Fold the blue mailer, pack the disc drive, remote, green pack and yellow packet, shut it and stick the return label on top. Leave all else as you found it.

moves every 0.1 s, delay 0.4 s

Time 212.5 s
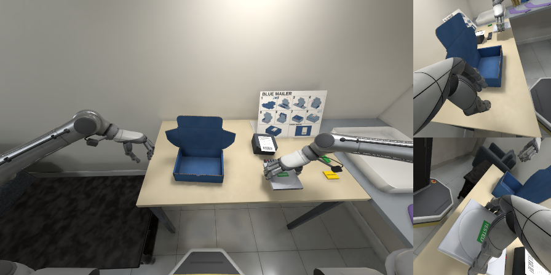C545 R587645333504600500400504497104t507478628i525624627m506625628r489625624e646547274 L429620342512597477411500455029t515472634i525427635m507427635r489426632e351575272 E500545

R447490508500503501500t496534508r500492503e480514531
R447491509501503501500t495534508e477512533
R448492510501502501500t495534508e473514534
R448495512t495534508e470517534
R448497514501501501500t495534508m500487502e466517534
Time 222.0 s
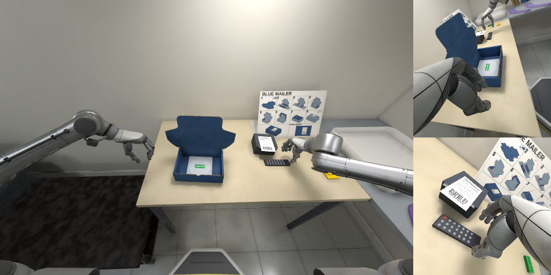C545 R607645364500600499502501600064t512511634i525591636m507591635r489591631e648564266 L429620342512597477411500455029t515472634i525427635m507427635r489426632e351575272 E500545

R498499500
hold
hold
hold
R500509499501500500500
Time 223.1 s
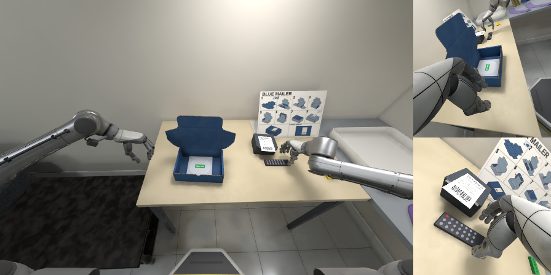C545 R606651364500600500501500600064t512511634i525591636m507591635r489591631e647568266 L429620342512597477411500455029t515472634i525427635m507427635r489426632e351575272 E500545

R499509499
R500505499
hold
hold
Rt500501500i500499500m500498500r500498500
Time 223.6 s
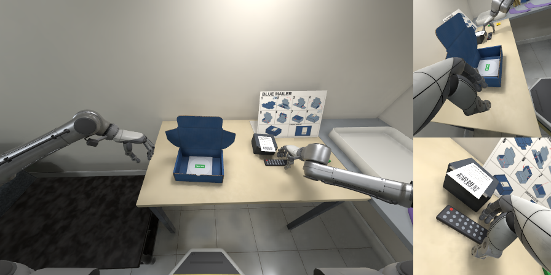C545 R605660364500600500501500600064t512511634i525591636m507591635r489591631e645575267 L429620342512597477411500455029t515472634i525427635m507427635r489426632e351575272 E500545

Rt501505500i500495500m500495500r500495500
R500500499t501508500i500492500m500492500r500492500
Rt502510500i500490500m500490500r500490500
Rt502511500i500489500m500489500r500489500
Rt500507499i500496499m500498499r500495500
Rt502523495i499487497m500494498r500496500
Rt504537488i498480495m500490497r500497500
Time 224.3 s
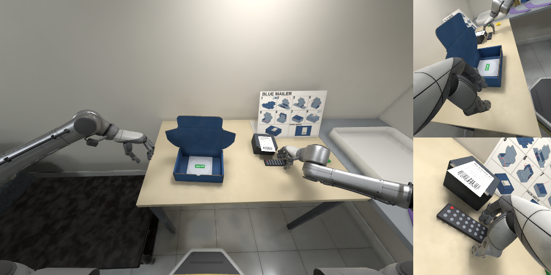C545 R606661364500600500501500600055t513515634i525586636m507586635r489587631e645576267 L429620342512597477411500455029t515472634i525427635m507427635r489426632e351575272 E500545

Rt504539486i498477494m499488497r500493498
Rt504539485i498476493m499487497r500492498
Rt504537486
R500499499t503533489i499479494m500489497r500494499
Rt502528492i499483496m500491498r500495499
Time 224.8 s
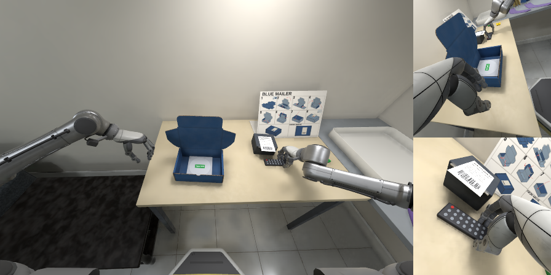C545 R606661364500600500501500600037t514524634i525578635m507578634r489578632e645576267 L429620342512597477411500455029t515472634i525427635m507427635r489426632e351575272 E500545

Rt501523494i499486497m500493498
Rt501518496i499489498m500494499r500496499
Rt500515497i499491498m500495499r500497499
Rt500513497i500492498m500496499
Rt500513498i500493499
Rt500515497i500492499
Rt501519496i499490498m500495499
Rt501520495
Rt500519496
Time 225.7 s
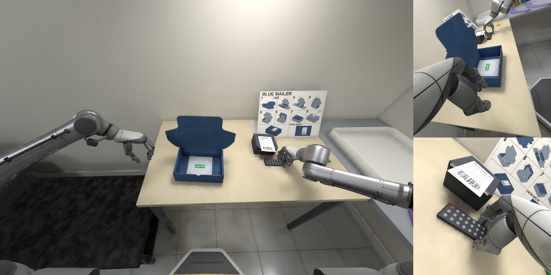C545 R606661364500600500501500600037t514523634i525577635m506577635r489577631e645576267 L429620342512597477411500455029t515472634i525427635m507427635r489426632e351575272 E500545

Rt500518496
Rt500517496i499491498
R501499499t500517496
Rt500517496
Rt500517496r500498500
Rt500517496
Rt500518496m500495498
R499496497t500518496r500497499
R499490495t500518496
R499483491t500519496i499490498
R497478484t500519495
R492475478t500520495m500494498
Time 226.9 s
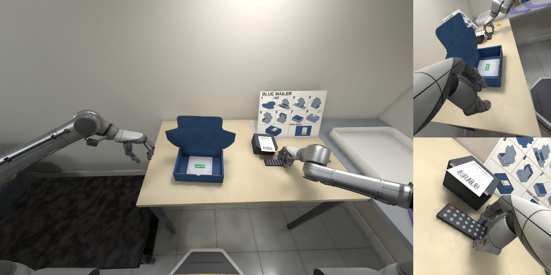C545 R606661364500600500501500600037t514523634i525577635m507577635r489577632e645576266 L429620342512597477411500455029t515472634i525427635m507427635r489426632e351575272 E500545

R485473474500501500500t500520495e507479490
R474476478t500520495i499489497
R461482486499501500500t500520495
R452487492499501500500t500520495
R447489495t500521495
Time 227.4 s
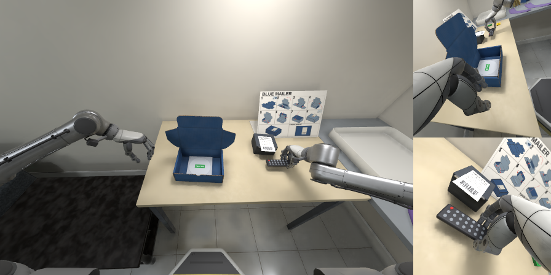C545 R603651356500600501502499600037t514524634i524577636m507577635r489577631e648569262 L429620342512596477411500455029t515472634i525427635m507427635r489426632e351575272 E500545

R445489496t500523494i499488497e484524530
R445489496t500523494m499493498
R446488496t500523494
R446489496t500523494
R447489496t500523494e469524538
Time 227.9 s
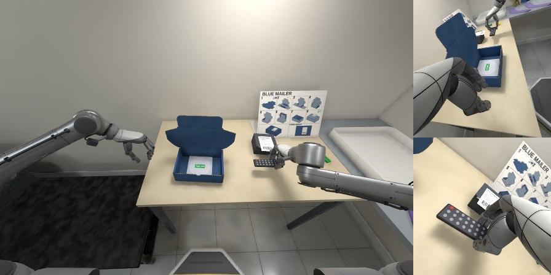C545 R583643351500600500504500600037t514524634i524576635m507577635r489577631e646572266 L429620342512596477411500455029t515472634i525427635m507427635r489426632e351575272 E500545

R447489496t500523494e465521539
R446488497t500523494e460521539
R446489497t500523494e456520539
R447492499t499523494e453517537
R448496503500501500500t499523494e451515534
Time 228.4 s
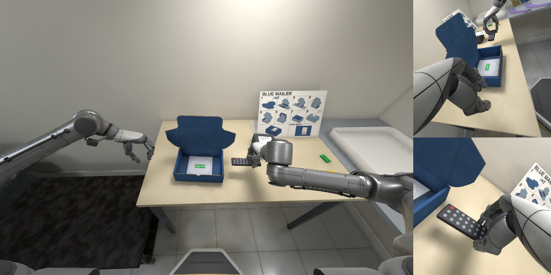C545 R551637349500600500504500600037t514524634i524576635m506577635r488577631e633586285 L429620342512597477411500455029t515472634i525427635m507427635r489426632e351575272 E500545

R448500507t499523494e449512530
R448504511t499523494m500493498e449510526
R449505513t499523494e449508523
R450506513500501501500t499523494e450506520
R461504510t499523494
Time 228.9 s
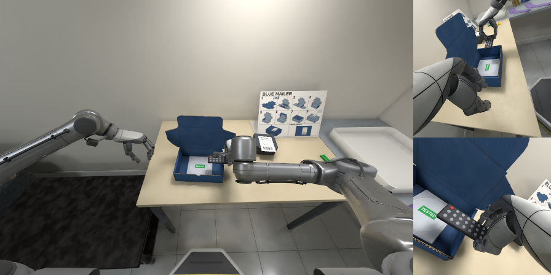C545 R521633350500600500505500600037t514524634i524576635m506577635r488577631e609596305 L429620342512597477411500455029t515472634i525427635m507427635r489426632e351575272 E500545

R482501504t499523494
Rt499523494
Rt499523494
Rt499523494
Rt499523494
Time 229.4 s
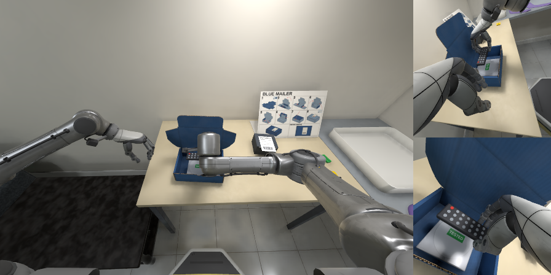C545 R497636356501600499506501600037t514524634i524576635m506577635r488577631e583600316 L430620342512596477411500455029t515472634i525427635m507427635r489426632e352575272 E500545

R500501500t498523494
R500513500t498523494
R501525500t498523494
R502531500t498523494
R502530500501500500500t498523494e500510492
